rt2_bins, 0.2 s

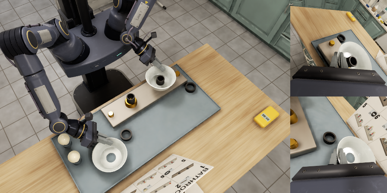R 582 -249 49, 55 58 -60, 83 -41 38, 7. L 437 148 97, 71 39 -59, 67 -64 38, 7. Base. Camera 948 -348 1006, -41 31 -86, 59 80 1

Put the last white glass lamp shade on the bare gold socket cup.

0 128 128 128 128 128 128 254 128 128 128 128 128 128 195 128 128 128
